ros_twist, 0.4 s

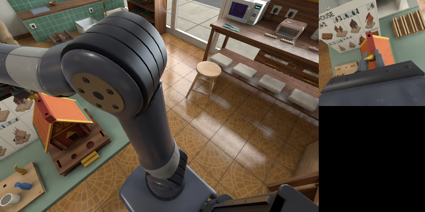R 540 188 333, 53 -1 -85, -1 -100 0, 21. Base. Camera -6 101 684, 43 -43 -79, -70 -71 0

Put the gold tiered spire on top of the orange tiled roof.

twist: {linear: {x: 0.001, y: -0.004, z: -0.008}, angular: {x: 0.00, y: 0.00, z: 0.00}}
gripper: {position: 0.000}
cmd_vel: {linear: {x: 0.000, y: 0.000}, angular: {z: 0.000}}
